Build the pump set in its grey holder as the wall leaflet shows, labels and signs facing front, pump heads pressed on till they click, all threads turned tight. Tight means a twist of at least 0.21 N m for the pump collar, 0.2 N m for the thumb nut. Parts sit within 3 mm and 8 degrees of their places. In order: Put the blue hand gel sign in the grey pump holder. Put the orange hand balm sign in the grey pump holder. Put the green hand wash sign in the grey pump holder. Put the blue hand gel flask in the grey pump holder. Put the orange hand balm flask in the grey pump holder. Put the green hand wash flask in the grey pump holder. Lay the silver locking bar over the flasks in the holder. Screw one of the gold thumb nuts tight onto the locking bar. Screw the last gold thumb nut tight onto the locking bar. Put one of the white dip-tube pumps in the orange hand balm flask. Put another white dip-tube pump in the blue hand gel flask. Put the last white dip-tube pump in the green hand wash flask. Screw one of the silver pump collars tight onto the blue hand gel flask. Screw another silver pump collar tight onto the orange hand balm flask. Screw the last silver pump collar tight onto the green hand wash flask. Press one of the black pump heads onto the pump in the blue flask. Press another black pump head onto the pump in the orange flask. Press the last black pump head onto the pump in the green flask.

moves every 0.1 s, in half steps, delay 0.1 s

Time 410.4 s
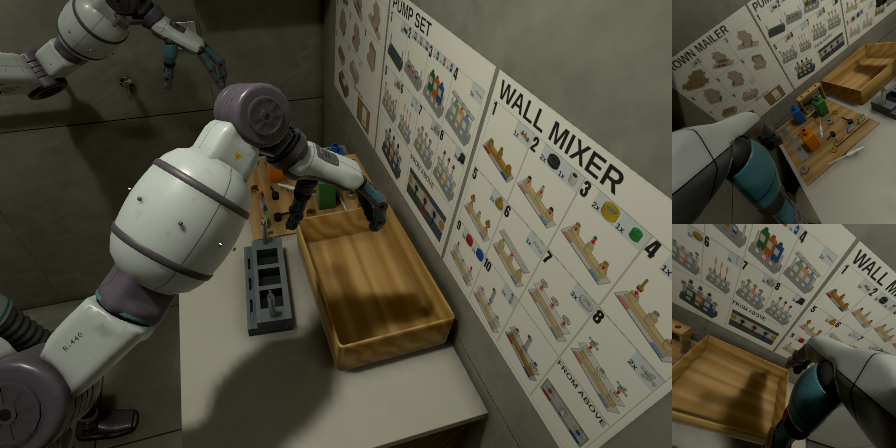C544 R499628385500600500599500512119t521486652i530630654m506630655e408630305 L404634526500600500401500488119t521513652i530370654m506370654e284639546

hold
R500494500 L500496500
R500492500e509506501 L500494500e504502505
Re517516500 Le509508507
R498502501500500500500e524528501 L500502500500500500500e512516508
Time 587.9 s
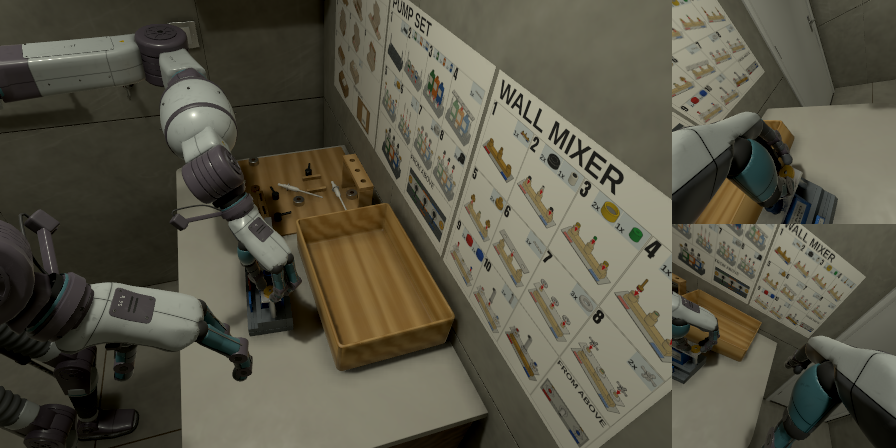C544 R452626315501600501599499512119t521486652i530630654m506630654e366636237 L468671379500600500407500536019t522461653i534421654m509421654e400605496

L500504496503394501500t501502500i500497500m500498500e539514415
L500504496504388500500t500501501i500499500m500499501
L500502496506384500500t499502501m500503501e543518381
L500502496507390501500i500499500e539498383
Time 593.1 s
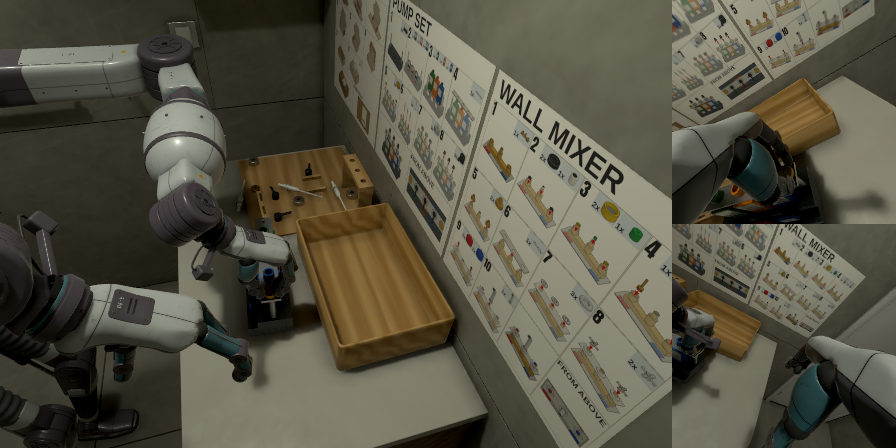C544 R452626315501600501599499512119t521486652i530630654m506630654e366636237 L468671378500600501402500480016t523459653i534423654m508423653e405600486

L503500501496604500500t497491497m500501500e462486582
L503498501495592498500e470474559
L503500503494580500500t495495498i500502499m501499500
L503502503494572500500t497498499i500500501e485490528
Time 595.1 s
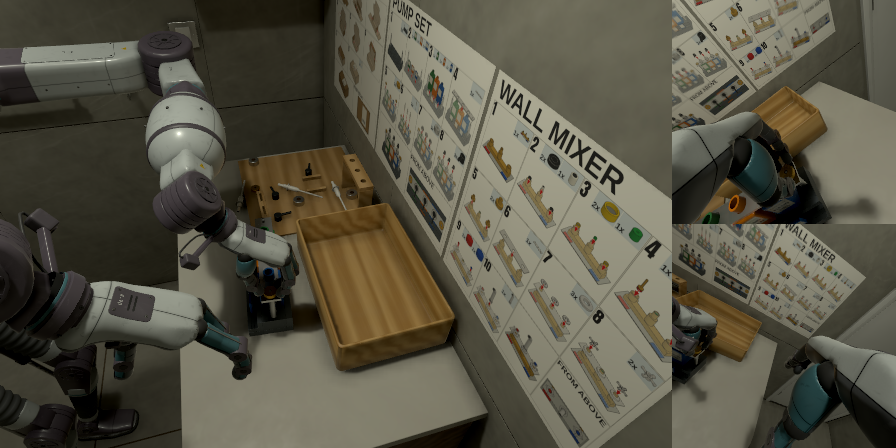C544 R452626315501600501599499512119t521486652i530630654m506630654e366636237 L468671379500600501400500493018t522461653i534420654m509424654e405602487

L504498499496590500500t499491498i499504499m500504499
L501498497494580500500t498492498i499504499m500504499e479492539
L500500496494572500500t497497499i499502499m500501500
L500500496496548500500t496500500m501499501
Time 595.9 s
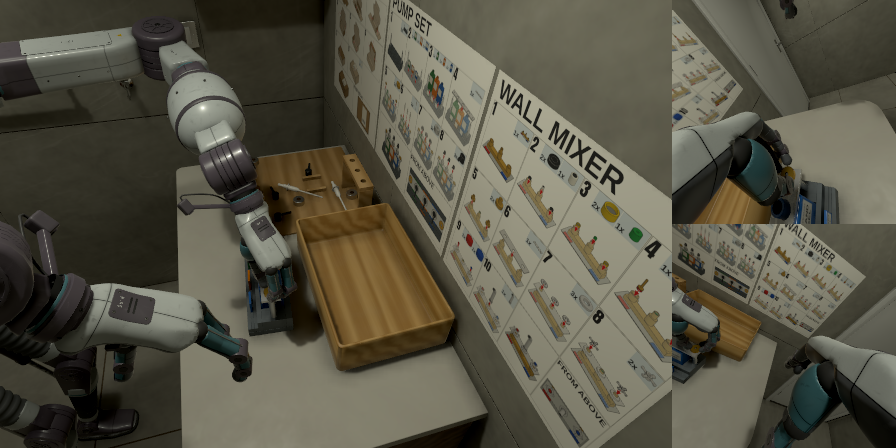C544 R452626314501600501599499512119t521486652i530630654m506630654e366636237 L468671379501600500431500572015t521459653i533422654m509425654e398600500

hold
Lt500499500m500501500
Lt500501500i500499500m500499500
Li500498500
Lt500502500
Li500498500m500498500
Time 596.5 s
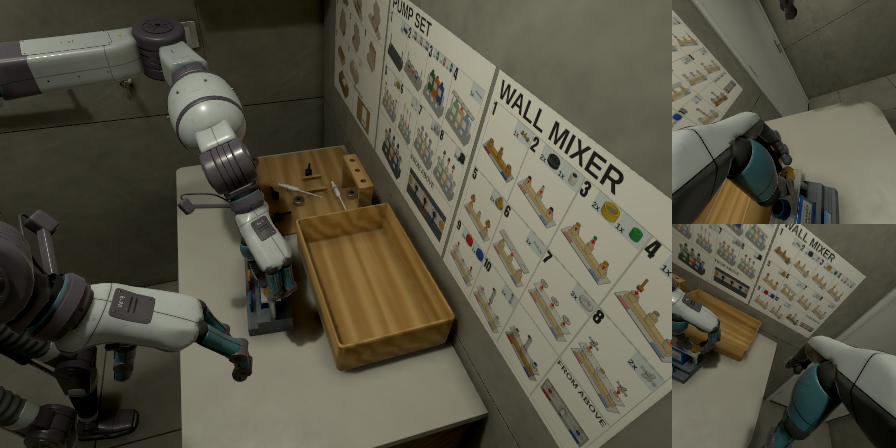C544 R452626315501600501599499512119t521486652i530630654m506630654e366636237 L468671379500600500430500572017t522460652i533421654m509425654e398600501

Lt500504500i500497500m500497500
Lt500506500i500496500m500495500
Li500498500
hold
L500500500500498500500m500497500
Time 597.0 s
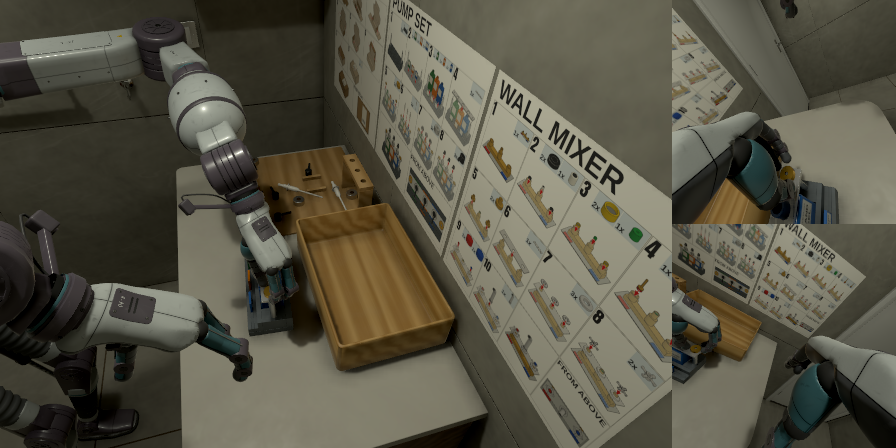C544 R452626315501600501599499512119t521486652i530630654m506630654e366636237 L468671379500600500430500572027t521466652i533418654m509420654e398600500

L497502499501476502500i501500500e499526498
L497504499501446502500t500501501e501566491
L497506499503424501500e504598477
L499506498502412499500
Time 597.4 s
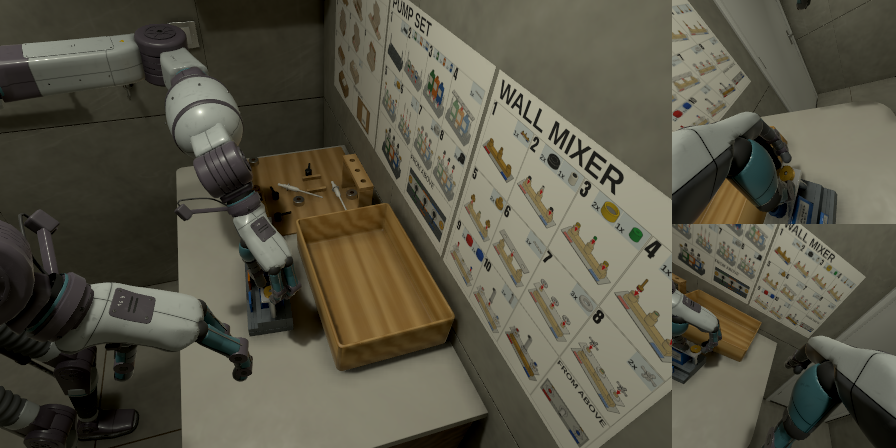C544 R452626315501600501599499512119t521486652i530630654m506630654e366636237 L468671379499600500419499558029t521467653i534418654m509417654e398606500

L499504498504404499500i500499500
L500504496504402499500
L498504494504416499500
L499504496504452499500
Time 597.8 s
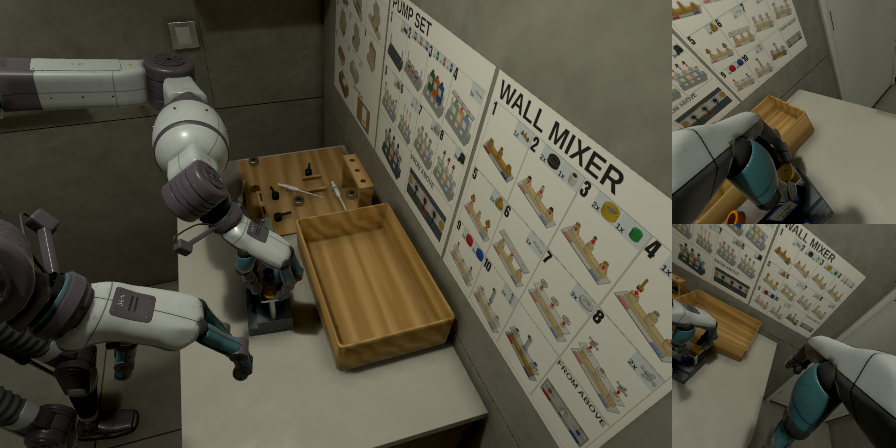C544 R452626315501600501599499512119t521486652i530630654m506630654e366636237 L468672379499600498400499497030t521467653i534417654m509417654e402618490

L500504500504482500500
hold
Lm500499501
hold
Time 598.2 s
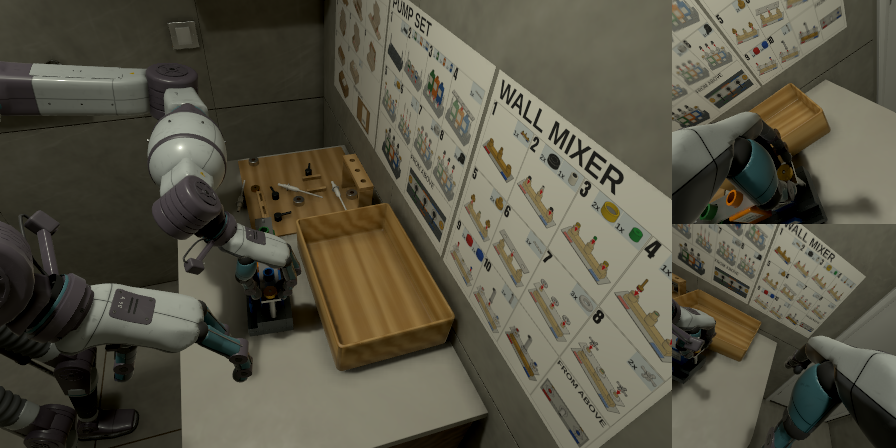C544 R452626315501600501599499512119t521486652i530630654m506630654e366636237 L468672378500600500403500475030t521467653i534417654m509418654e404619483

Lt500498500
Lt500495500i500503501m500503501
Lt500495500m500504501
Lt500495500i500504500m500504500
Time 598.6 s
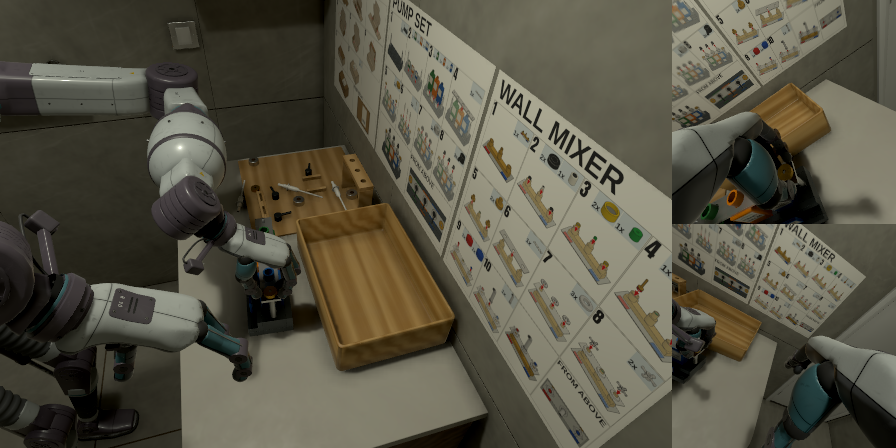C544 R452626315501600501599499512119t521486652i530630654m506630654e366636237 L468672378500600500403500475026t521464653i534418655m509419654e404619483

Lt500499500i500506500m500505500
Lt500501500i500506500m500505500
Lt500497499i500502499m500501499
Lt501483495i499506497m500506497
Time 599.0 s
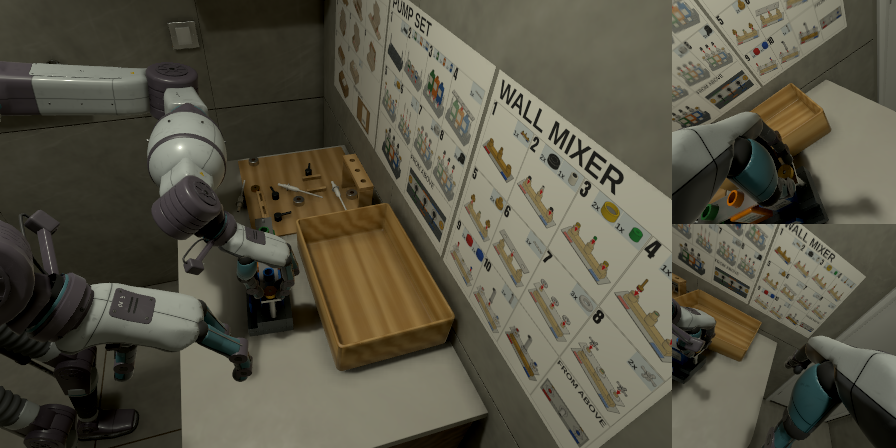C544 R452626315501600501599499512119t521486652i530630654m506630654e366636237 L468672378500600500403500475021t521464654i534422655m509422655e405619483

Lt503471490i498512495m499510495
Lt504467487i497516494m499514494
Lt504469488i497517494
Li497518494
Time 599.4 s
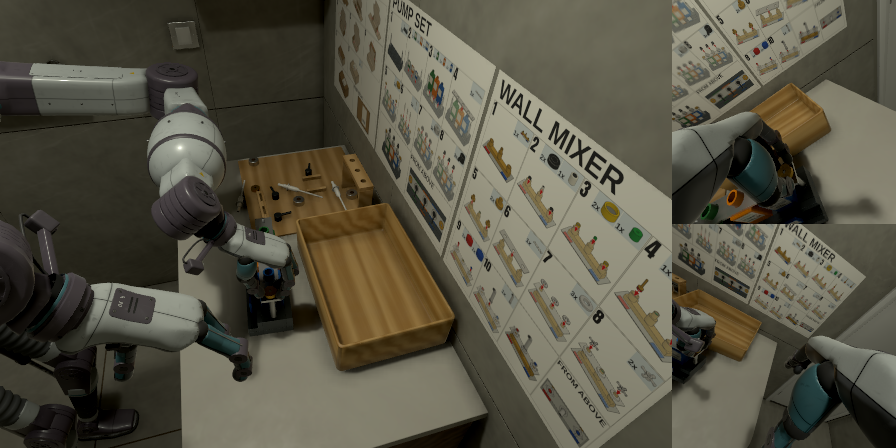C544 R452626315501600501599499512119t521486652i530630654m506630654e366636237 L468672378500600500403500475018t521460652i534421655m509423654e404619483

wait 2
Lt503481494i498511497m500507497
Lt500497499i500502499m500501499
Lt500501500i500499500m500499500
hold
Lt500501500i500498500m500499500
hold
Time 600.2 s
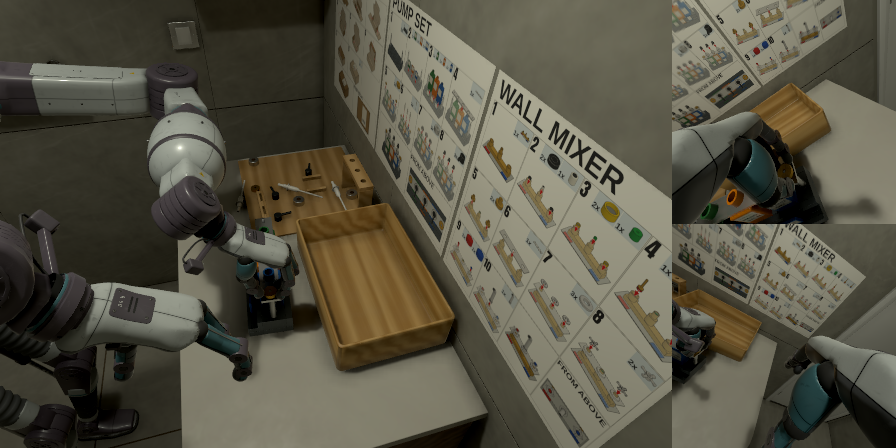C544 R452626315501600501599499512119t521486652i530630654m506630654e366636237 L468672378500600500403500475021t521462653i534420655m508422654e404619483

Lt500504500i500495500m500496500
Lt500506500i500497500m500494501
Lm501493501
Li499500500m501493501
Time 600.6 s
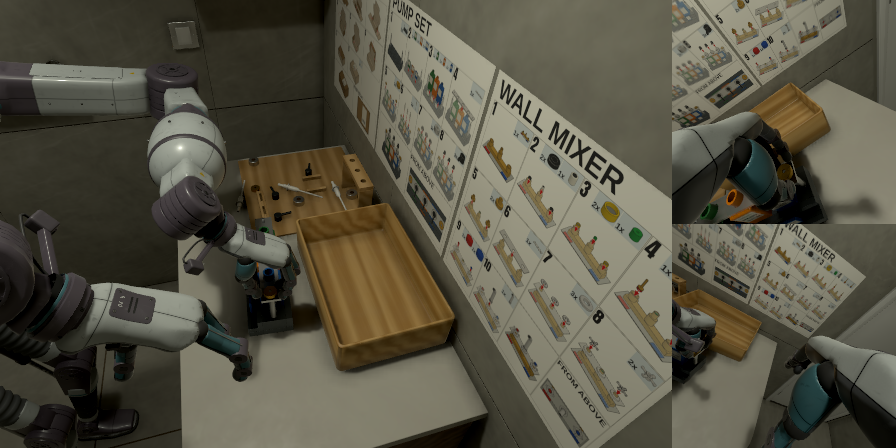C544 R452626315501600501599499512119t521486652i530630654m506630654e366636237 L468672378500600500403500475030t521467653i534416655m509418654e404619483

Lm501494501
hold
Lm500497502
Lt501500501m500498502
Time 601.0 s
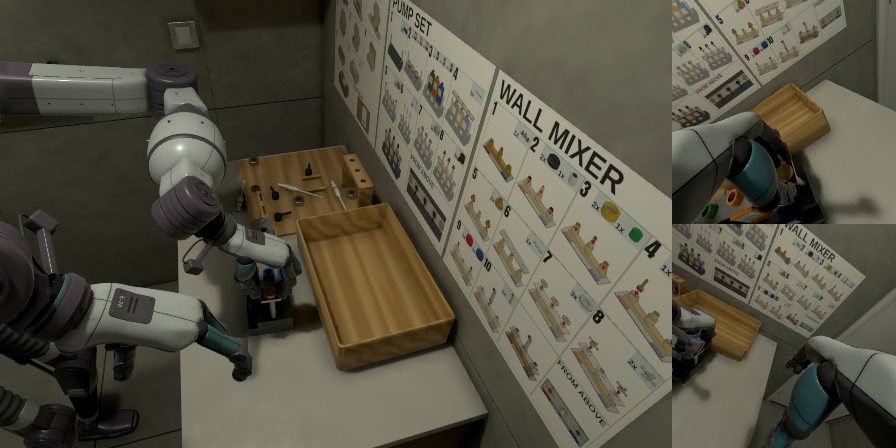C544 R452626315501600501599499512119t521486652i530630654m506630654e366636237 L468673378500600500403500475034t521468653i533416655m509413655e404619483

Lm500503500
L500500500500484500500t501499500i500501500
L502502499500444500500t500498500i500502500e516512444
L502502499502424499500t500499500i500501500m500502500
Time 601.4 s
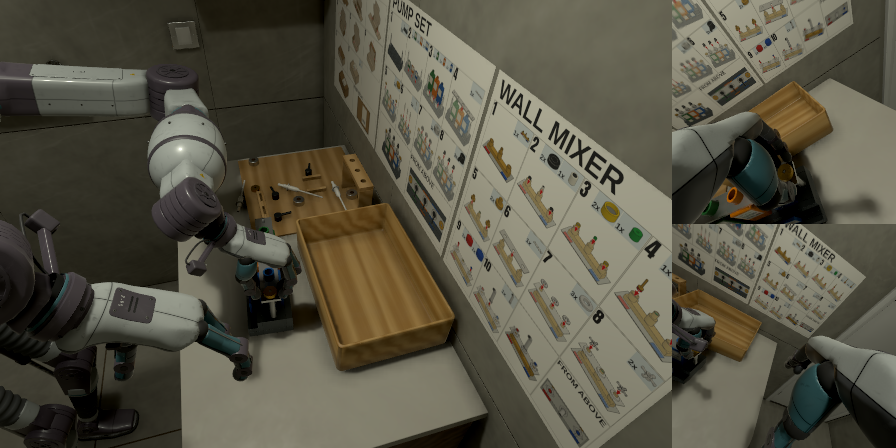C544 R452626315501600501599499512119t521486652i530630654m506630654e366636237 L468673379500600499408500460032t521468653i533417655m510413655e406620479

L500502496503446501500m499504499
L497504499m499507498
Lt500497500i500503500m499505498
Lt500495500i500505500m499504499
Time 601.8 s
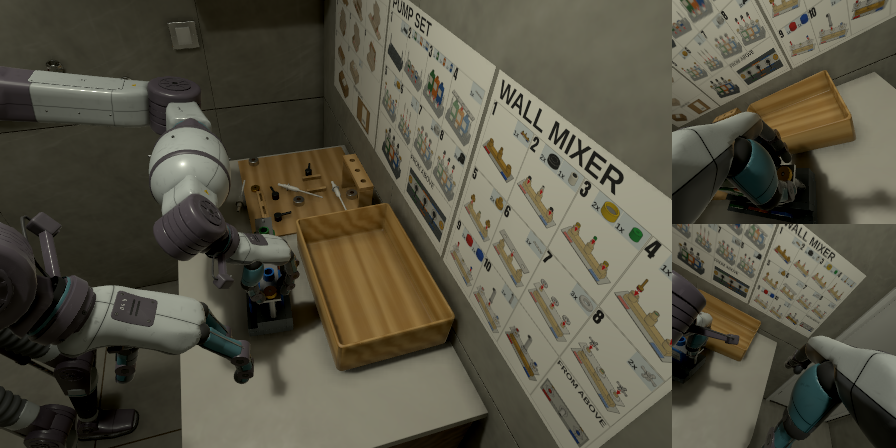C544 R453626314501600501599499512119t521486652i530630654m506630654e366636237 L469673378500600499420500440033t521467653i533417655m510411656e407622472

L494502500t500495500i500505500
Lt500501500i500506500m499503499
Li500505500
Li500506500
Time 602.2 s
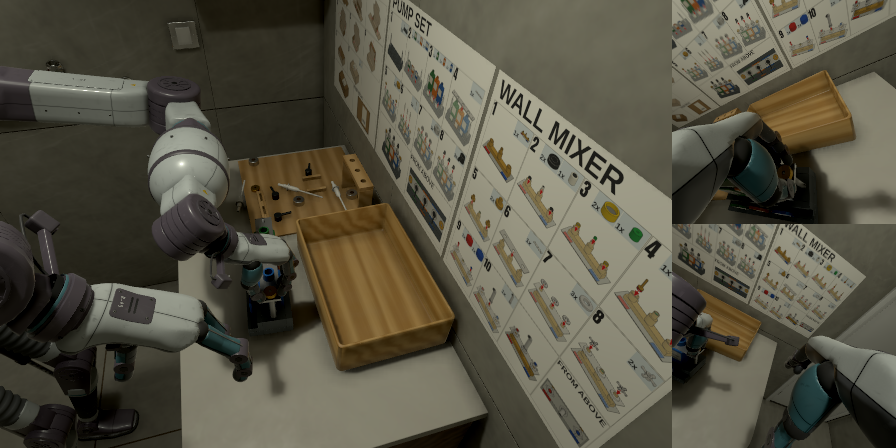C544 R452626315501600501599499512119t521486652i530630654m506630654e366636237 L468673378500600500420500440029t522466654i534424655m510409656e408622472

Lt500495499i500502499m499505498
Lt501482495i499507497m499511496
Lt503471491i498512495m499516494
Lt503468488i497515494m498519493
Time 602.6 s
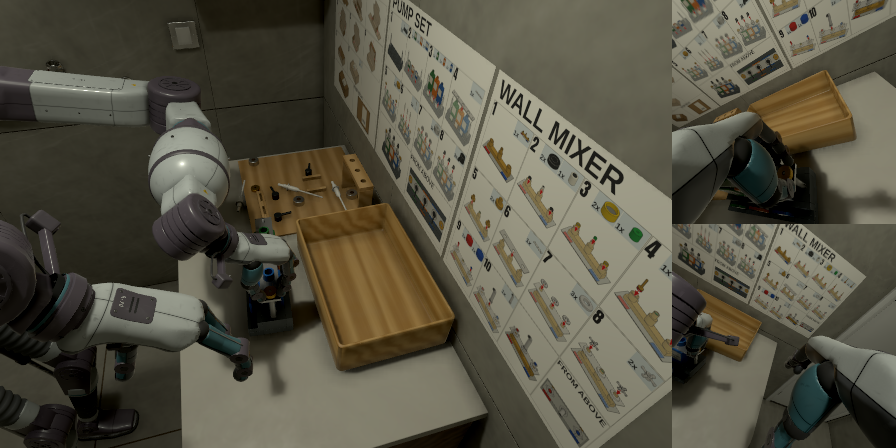C544 R452626315501600501599499512119t521486652i530630654m506630654e366636237 L469673378500600500420500440025t521463653i534425655m510409655e408622472

hold
hold
hold
L500500500500500500500
hold
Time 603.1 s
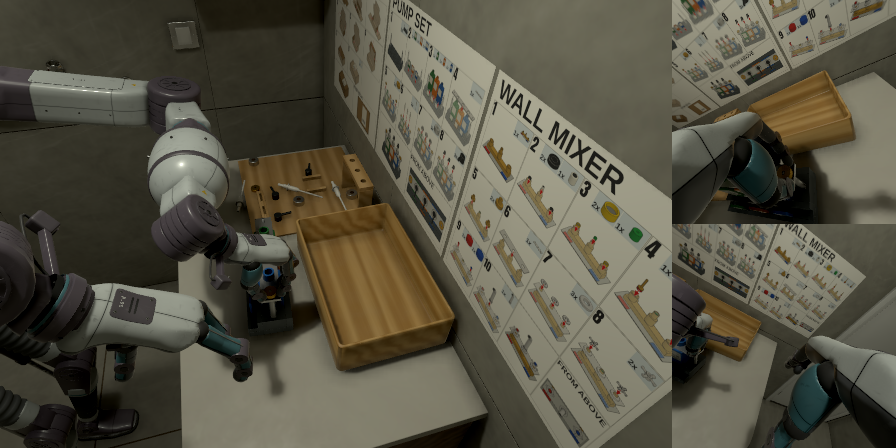C544 R452626315501600501599499512119t521486652i530630654m506630654e366636237 L469673378501600500420501440025t521462653i533425655m509409655e408622472

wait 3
Lt504474491i498513495m499518494
Lt502487496i499504498m499513496
Lt501502500i500494500m500508499
Lt501506500i500491500m500506499
Lt501506501i501490501m500507499
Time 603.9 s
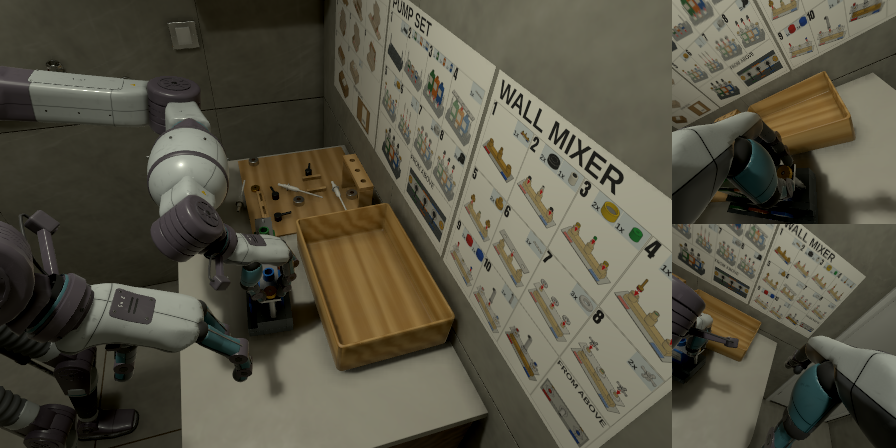C544 R452626315501600501599499512119t521486652i530630654m506630654e366636237 L469673378501600500419501441026t521463653i533425654m509410655e408622472

Li501495500m499508498
Li500499500m499508498
Lt500499500m499509498
hold
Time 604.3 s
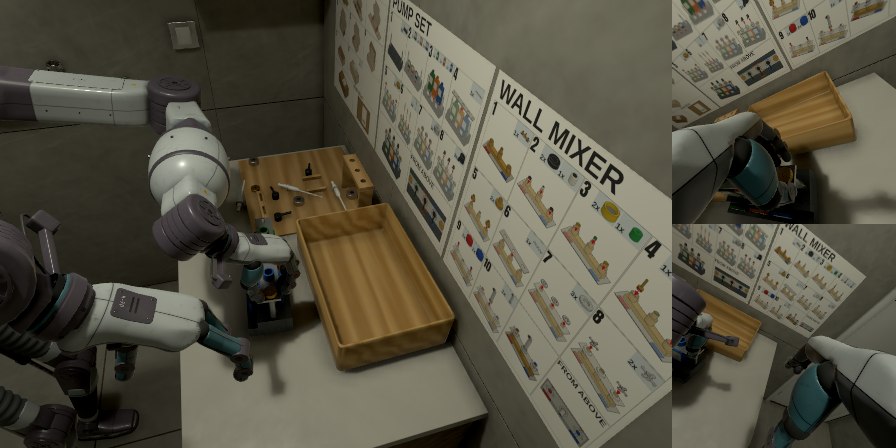C544 R452626315501600501599499512119t521486652i530630654m506630654e366636237 L469672379501600500420501440034t521468653i534416654m510412656e408622472

Lm499510497
L495500498m499509497
L493500499499484503500t500498500m499506498e507488486
L493500499499462503500t500494499i500502500e515470468
L492500497501462502500t501489498i500505499m499509497e516462465
L492498497501478502500t501487497i499506499m498513496e511466478
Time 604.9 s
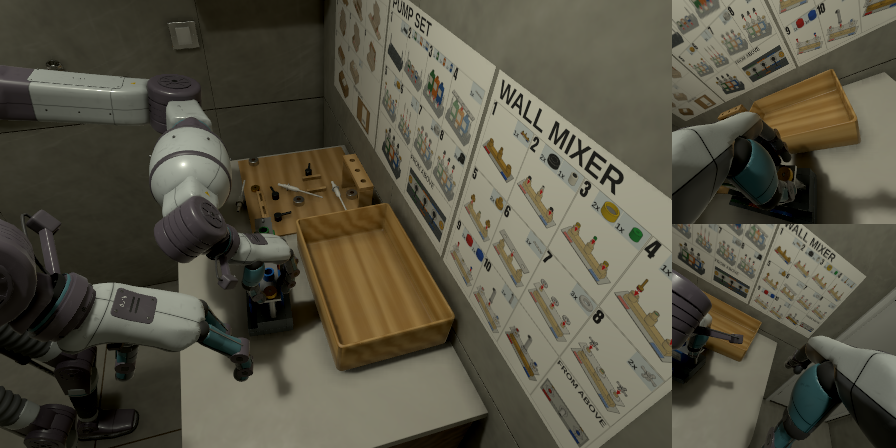C544 R452626315501600501599499512119t521486652i530630654m506630654e366636237 L469672378501600499430500429033t521466653i533417654m511408656e410617468

L492498501501492502500t500502500i500499500m498510497e505474491
Li500498501m497509497e503478497
Lt500502501i501500501m498506498
Lt500501500i500504500
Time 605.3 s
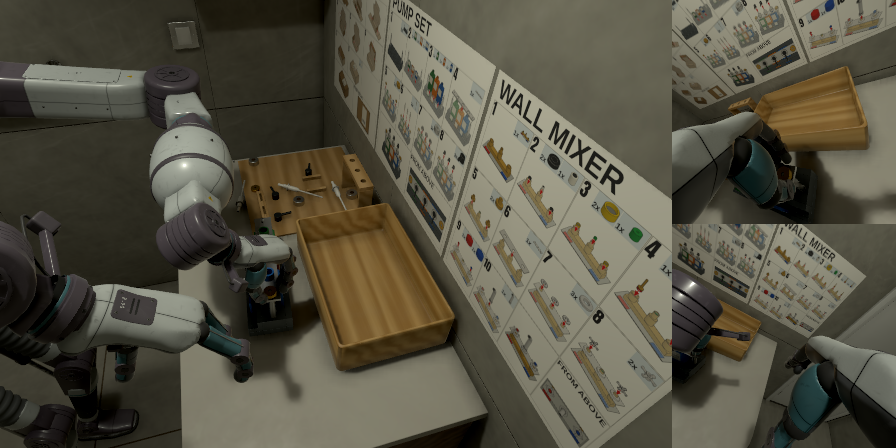C544 R452626315501600501599499512119t521486652i530630654m506630654e366636237 L469672378501600500433501426033t521466653i533419654m511407656e410613467

Li500505500m498505498
Li500505500m498505498
Li500504500
Lt500501500i500505500m499504498
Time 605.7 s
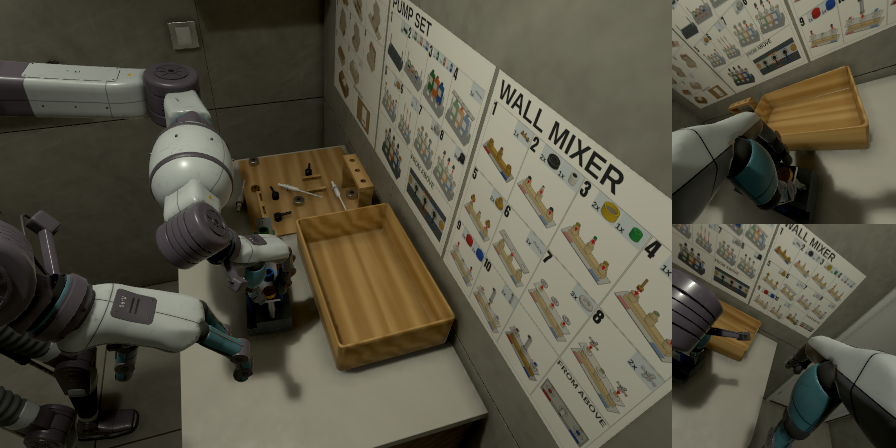C544 R452626315501600501599499512119t521486652i530630654m506630654e366636237 L469672378501600500433500426032t521467653i534424655m510405656e410613467

L496498500i500505500
Li500505500m499503499
Li500506500m499502499
Lt501493498i499503498m499506498
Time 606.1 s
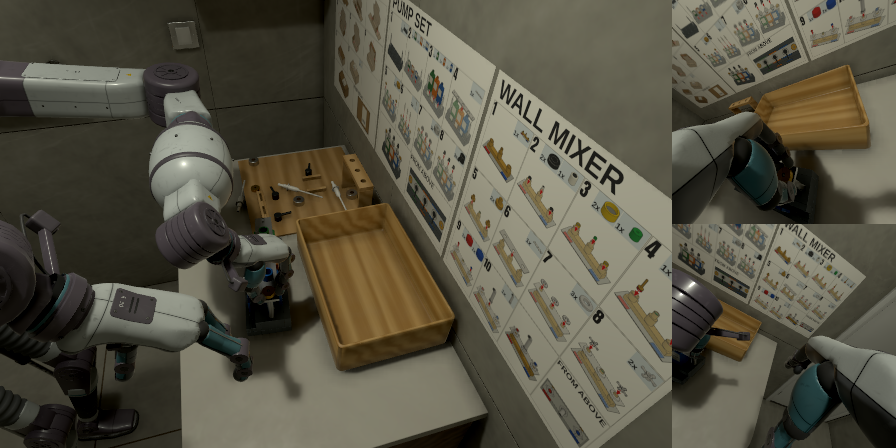C544 R452626315501600501599499512119t521486652i530630654m506630654e366636237 L468672378500600500433500426031t521468653i534429655m510405655e410613467

Lt502481495i498508496m499511496
Lt503470491i497513494m499517495
Lt503469490i497515494m499518495
hold
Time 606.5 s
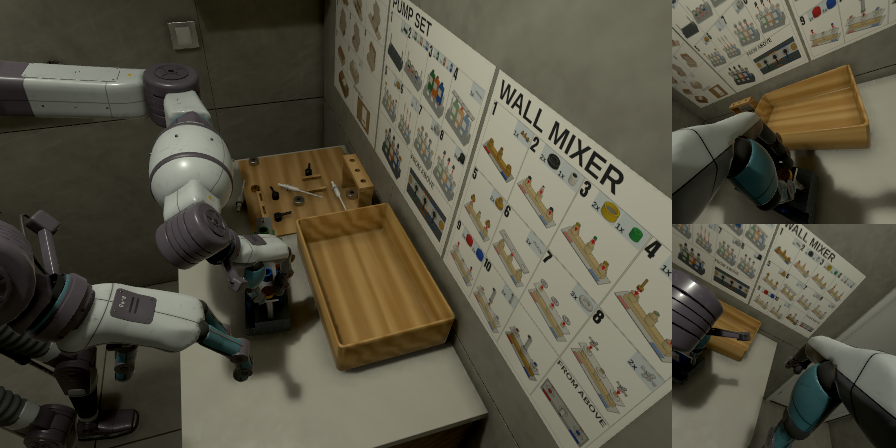C544 R452626315501600501599499512119t521486652i530630654m506630654e366636237 L468672378500600500433500425027t521465652i534429654m510406655e410613467

Lt504471490i498513495m498518495
Lm498519494
L499500503500500500500t504473490m498520494
hold
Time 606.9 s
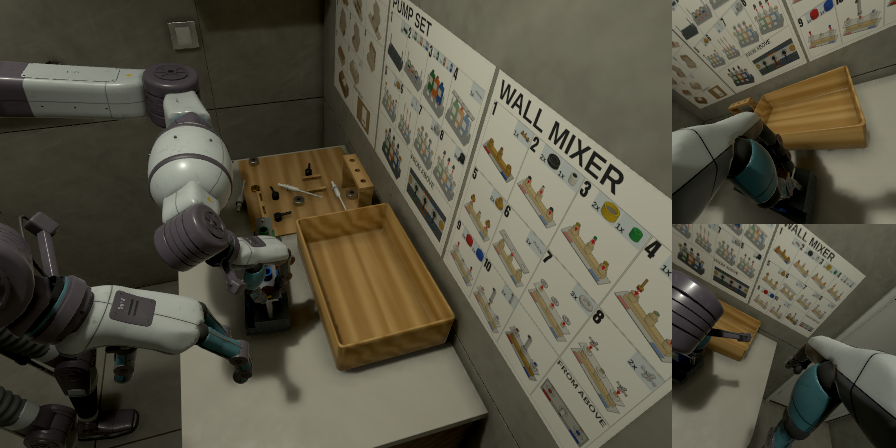C544 R452626314501600501599499512119t521486652i530630654m506630654e366636237 L468672377501600500433500426018t521461652i533437652m511407655e411613467

hold
Lt504473490i498506498m498521493
hold
Lt502485496i499503499m498512497
Lt500499500i500501500m500501500
Lt500501500i500500499m500499500
Li500499499m500498500
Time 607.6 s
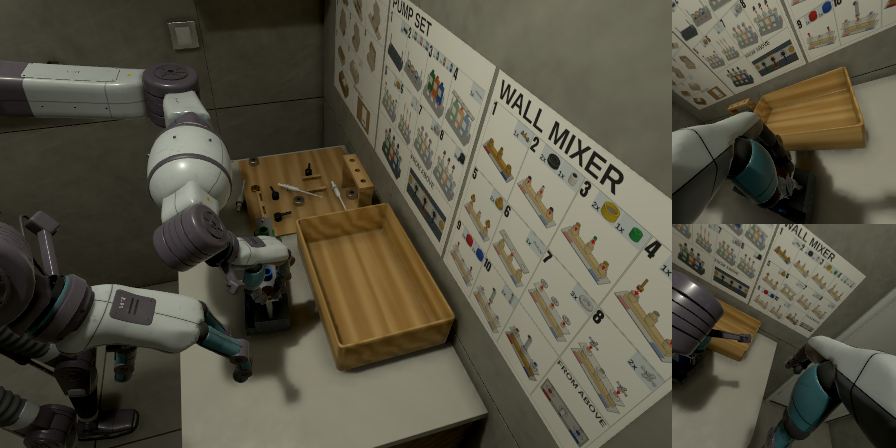C544 R452626314501600501599499512119t521486652i530630654m506630654e366636237 L468672377501600500432501426018t521461652i533437653m511408655e411613467

Lt500500499i500499499m500498500
Li500499500m500498500
Lt500502500i500497500m500497500
Lm500498500
L498498505i500497500m499500500
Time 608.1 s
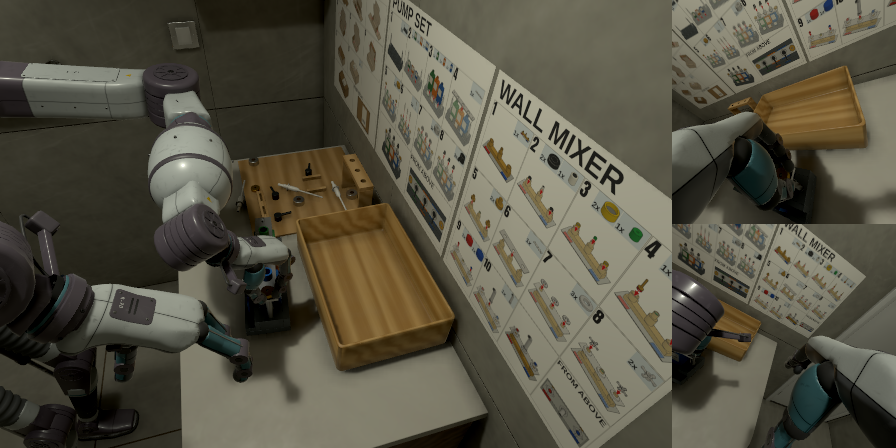C544 R452626314501600501599499512119t521486652i530630654m506630654e366636237 L468672377501600500433500426022t521463652i533436652m511405655e411613466

L499496507500498500500m500502500e501484504
L499496507i500498501m500503500e501480504
L499496507m500503500e501486502
Lt500499499m500503500
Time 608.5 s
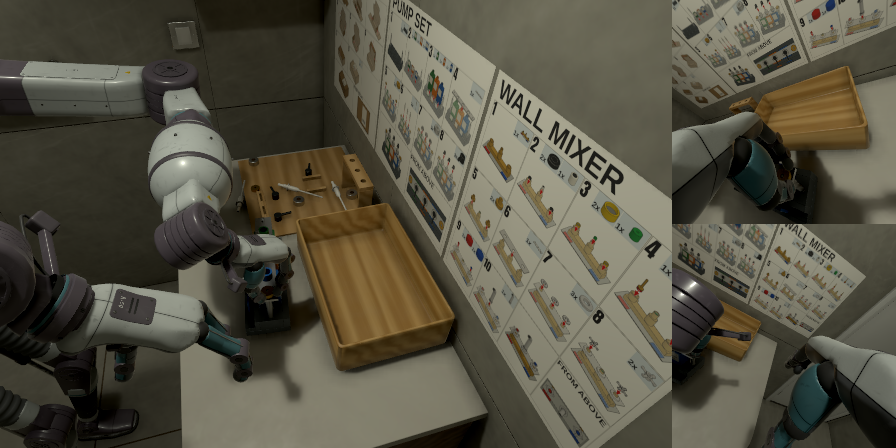C544 R452626315501600501599499512119t521486652i530630654m506630654e366636237 L468672378501600500433500425026t521465652i533432652m511406655e411610467

Li500501500m500503500
Lt500498499m500503500
Li500502499m500503500
Li500502499m500503500
Lt500497500i500503499m500503500
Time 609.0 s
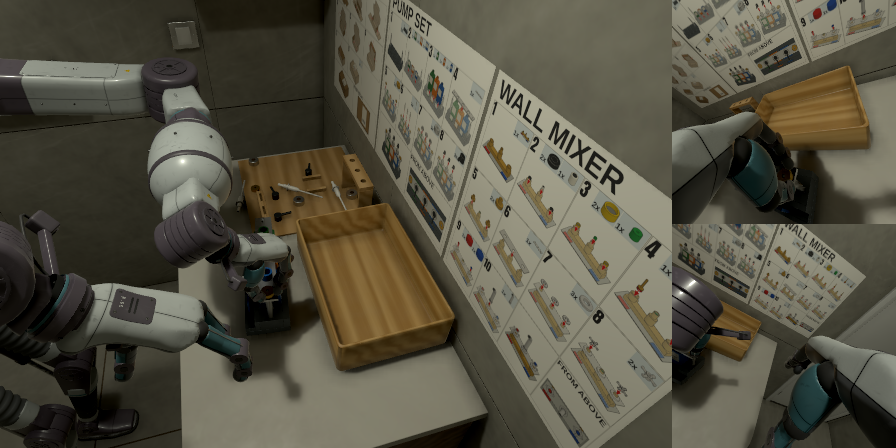C544 R452626315501600501599499512119t521486652i530630654m506630654e366636237 L468672378501600500433500425023t521465652i534432652m511412655e411610467

hold
Lt500499500i499500499m499500500
Lt500504501i501490501m499498500
Lt500506501i499484502
Lt500507501i500480502m499499499
Li499488501
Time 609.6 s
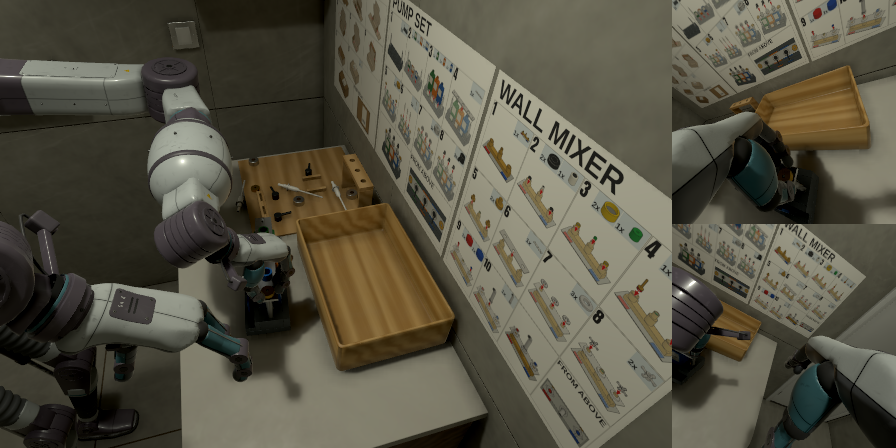C544 R452626315501600501599499512119t521486652i530630654m506630654e366636237 L468672378501600500433500425030t521468653i535424653m510412655e411610467

Lt500502500
hold
hold
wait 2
L496500500500508500500e501478508
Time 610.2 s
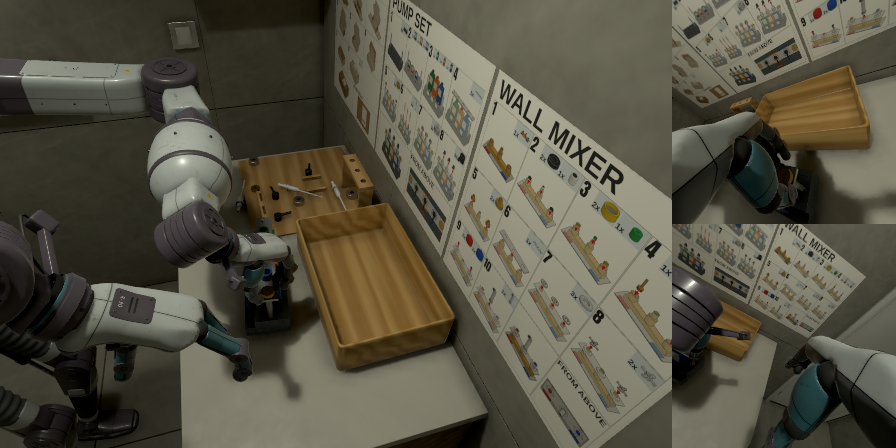C544 R452626315501600501599499512119t521486652i530630654m506630654e366636237 L468672378501600500433500425040t521472653i534412654m509412654e411610467

L494500500500518500500t500498500m500501500e500458517
L494498500500524500500t500499500i500499500m500499500
L494498500498524501500t501492499i500502500m500503499
L494502500498516501500t500499500i500500501m500501500
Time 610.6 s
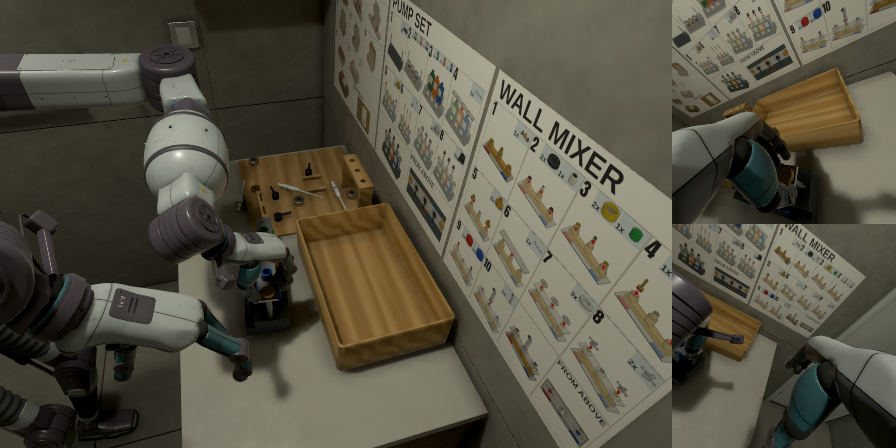C544 R452626315501600501599499512119t521486652i530630654m506630654e366636237 L467672378501600500423500436037t521470653i534412654m509412654e410604471

Lm500500501
Lt500490498i499505499m500505499
Lt500501500i500502499m500501500
Lt500500501i500504500m500503500
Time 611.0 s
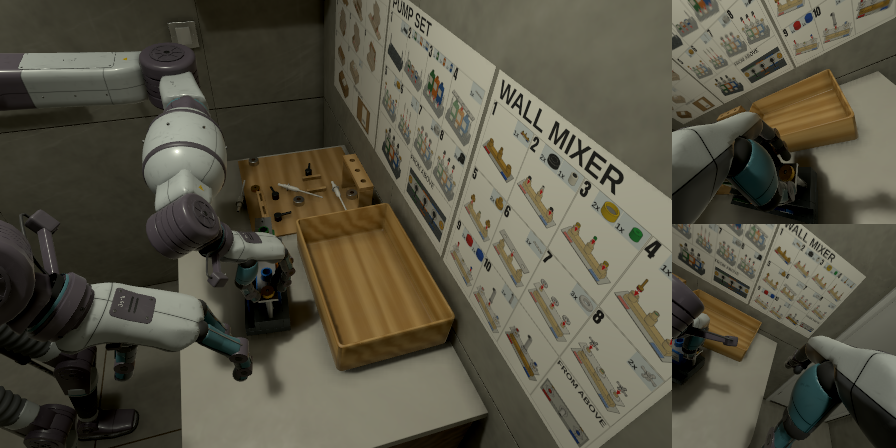C544 R452626315501600501599499512119t521486652i530630654m506630654e366636237 L466672378500600500421500438027t522463652i533416654m509416654e410604472

Lt500497500i500503500m500502500
Lt500502501i500499501m500500501
Lt500499500i500501500m500502500
Lt500498500i500504500m500504500
Lt500496500m500505500
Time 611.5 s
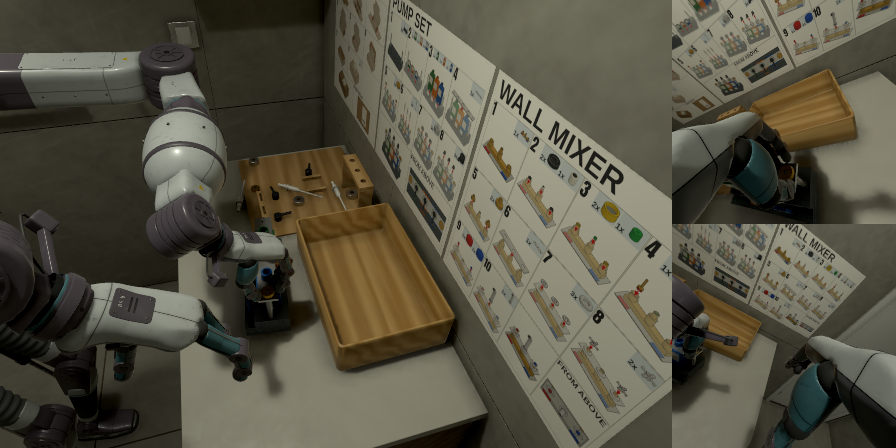C544 R452626315501600501599499512119t521486652i530630654m506630654e366636237 L466672379500600500421500438029t521466653i533417655m509417654e410604472

Li500505500m500505500
Lt500497500i500504500m500505500
Lt500501500i501500500m500505500
Lt500493498i500503499m500503499
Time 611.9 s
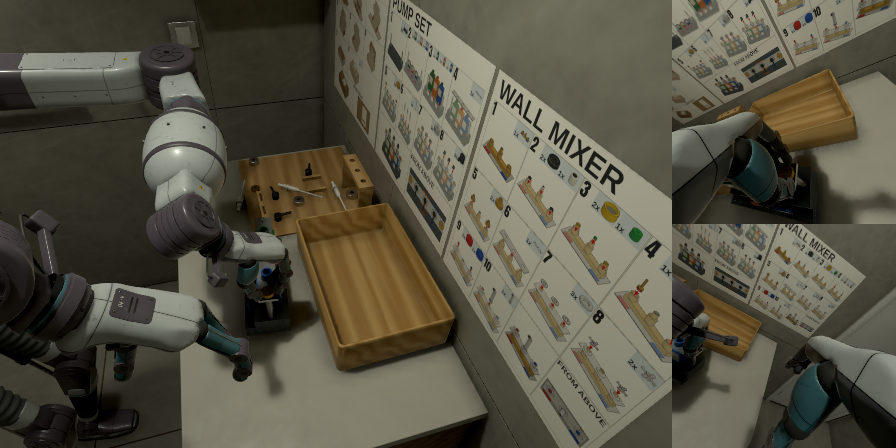C544 R452626315501600501599499512119t521486652i530630654m506630654e366636237 L467672379500600500422500438020t522463653i534422655m509423655e410604472

Lt502481494i499509497m499508496
Lt502477493i498511497m499509495
hold
Li498510497m500509496
Lm500510496
Li498511496
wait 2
Lt502479493
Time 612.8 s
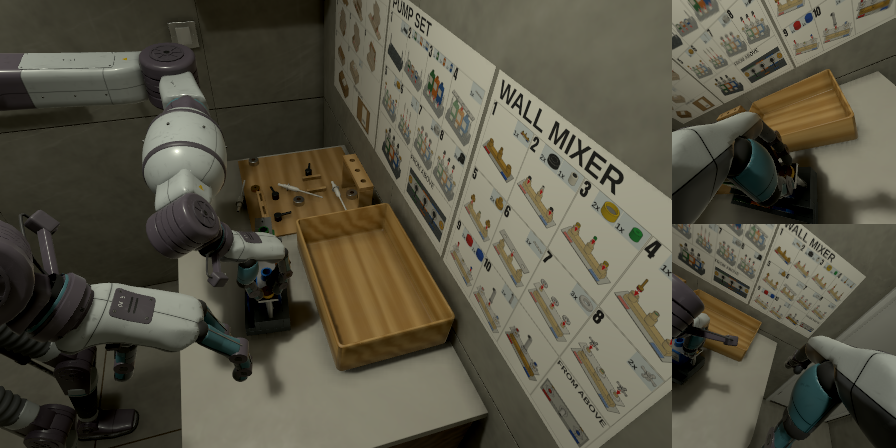C544 R452626315501600501599499512119t521486652i530630654m506630654e366636237 L466672378500600500421500438016t521460652i533423654m509424654e410604472

L502502499
Lt503477492i498512496
Lt503475491m500511495
Lt504472490i498514496m499513495
Lt504471489i498515495m499514494
L502502499500506500500e499490503
L502502499500518500500
L500502500500526500500
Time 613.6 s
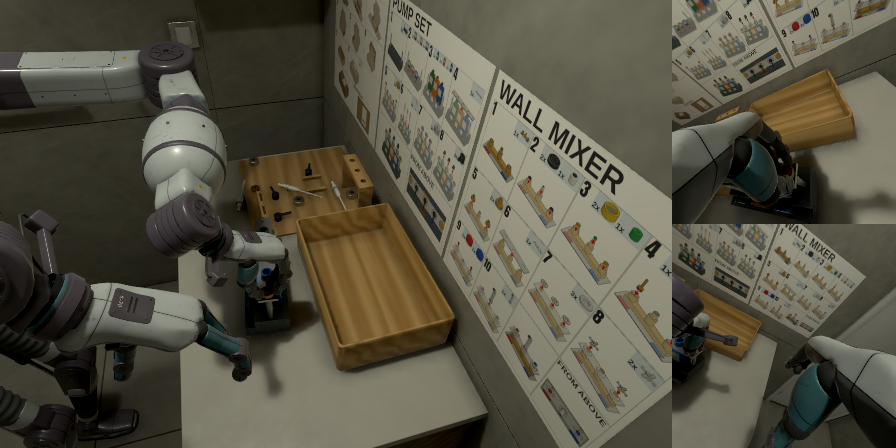C544 R452626315501600501599499512119t521486652i530630654m506630654e366636237 L466671378500600500418500442014t521458652i534424654m508424654e410603473

L500504500500530500500
L502506499500530500500t502481493i498511496m500511495
L502508499500530500500t502482493i498511496m500512494
L501510497500530500500e490494530
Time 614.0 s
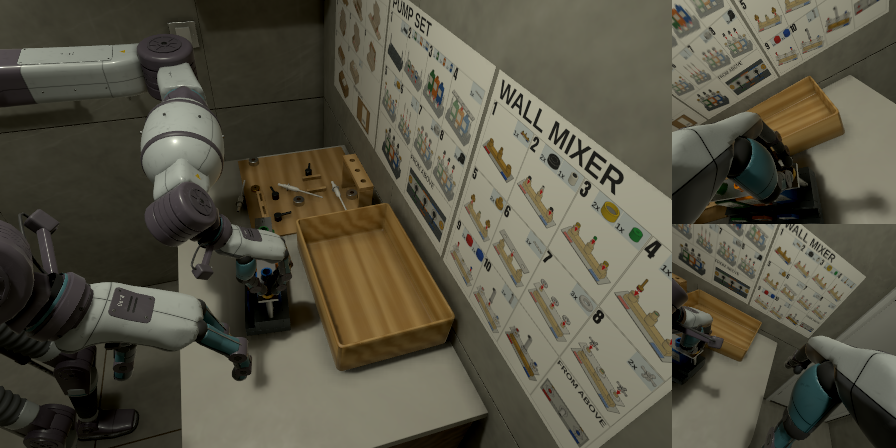C544 R452626315501600501599499512119t521486652i530630654m506630654e366636237 L466671379500600500409500457004t524451650i533427653m508426654e408602477

L499510498500530500500t501480492i498511497m500512495e490492530
L499510498500530500500e490496528
L501510497500532500500t500478490m500512494e488500529
L500510496498528501500e491500525
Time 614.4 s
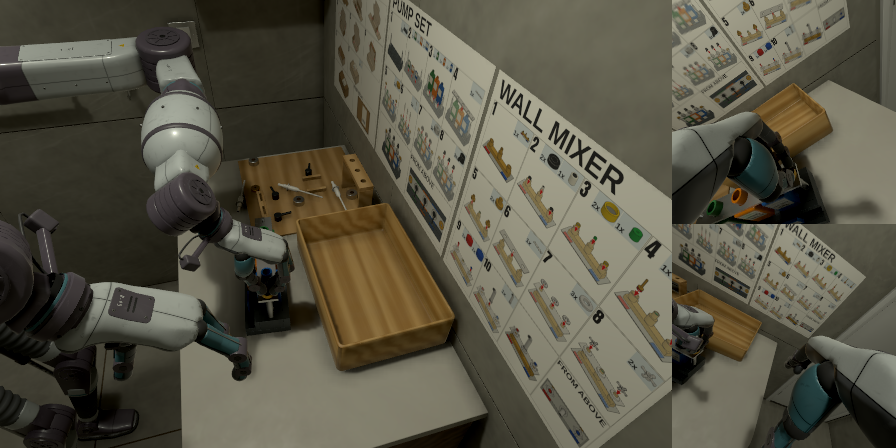C544 R452626315501600501599499512119t521486652i530630654m506630654e366636237 L467670379501600500402501479003t526452651i533429653m508428654e406600484

L499510496498520501500
L499510496501514502500
L500510494501512502500
L500510494501512502500
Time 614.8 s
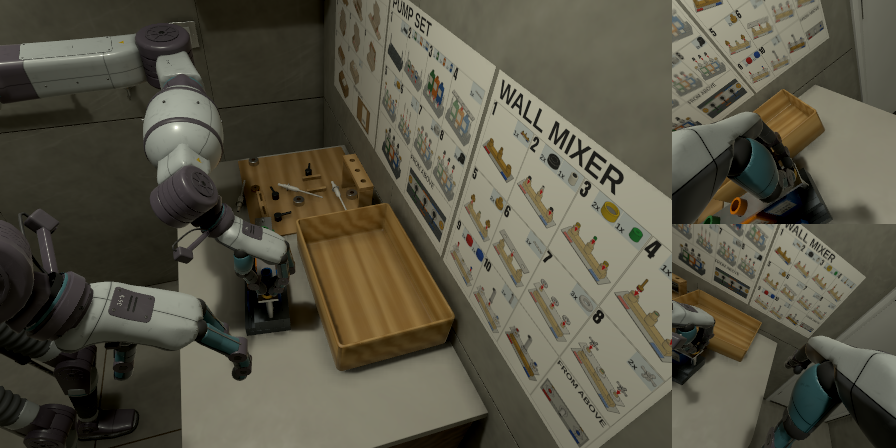C544 R452626315501600501599499512119t521486652i530630654m506630654e366636237 L467670379501600500401501489003t527452651i532429653m508429653e405599487

L498510494500512500500
L498510494501512502500
L500510494501512502500
L500510494501512502500
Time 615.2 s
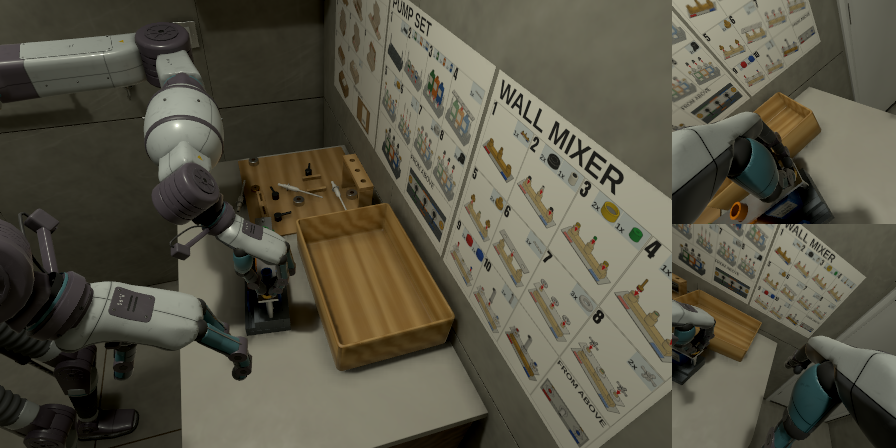C544 R452626315501600501599499512119t521486652i530630654m506630654e366636237 L467670379501600500400501496002t528452651i532429653m508429653e404600489

L498510494501512502500
L498510494501512502500
L500510494501512502500
L498510494501512502500
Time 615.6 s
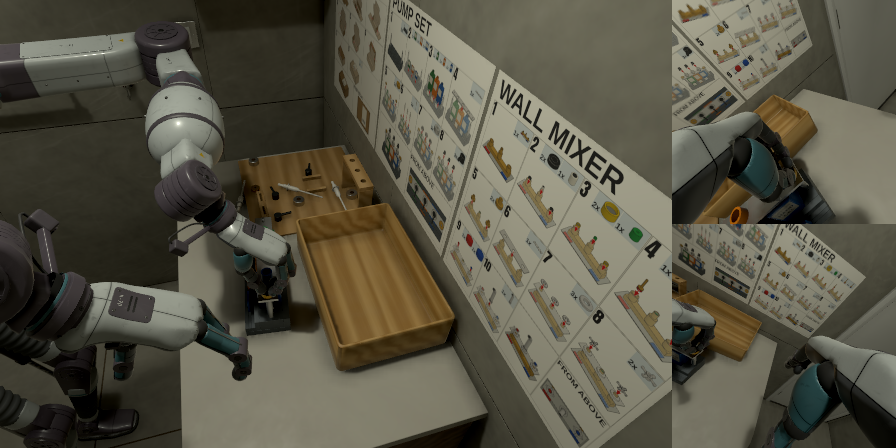C544 R452626315501600501599499512119t521486652i530630654m506630654e366636237 L467670379501600500400501504002t528452651i532429653m508429653e403600491

L498510494500512500500
L502502499500500500500
hold
hold
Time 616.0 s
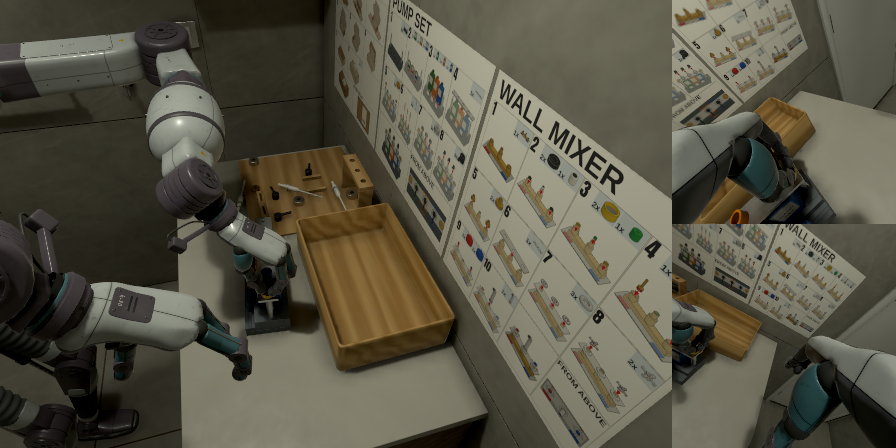C544 R452626315501600501599499512119t521486652i530630654m506630654e366636237 L467670379501600499400501505003t528452651i533429653m508429653e403600492

L501502497
hold
Lt498478491i499510496
Lt497484494i499507497m500506496
Lt495500499i500497500m501497499
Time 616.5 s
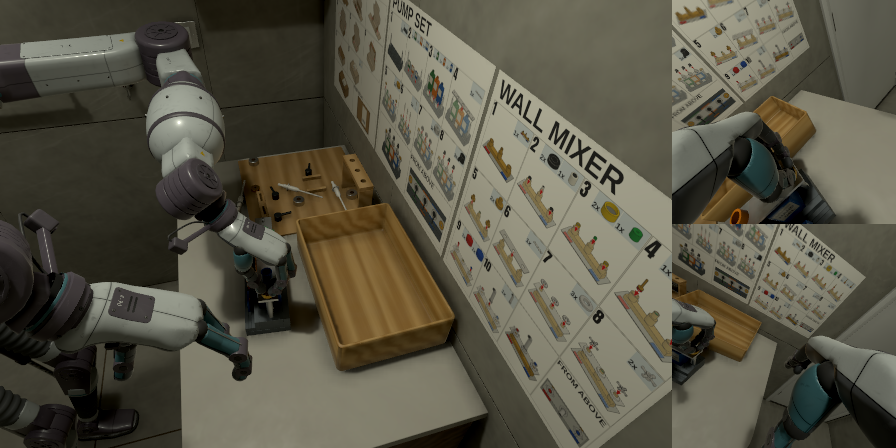C544 R452626315501600501599499512119t521486652i530630654m506630654e366636237 L467670379501600500400501505003t528452651i533429653m508429653e403600492

Lt494514502i501489501m501489501
Lt494517502i501487502m501487502
L502502499t495519503i501489502m500489502
Li500496501m500496501
Lt499502500
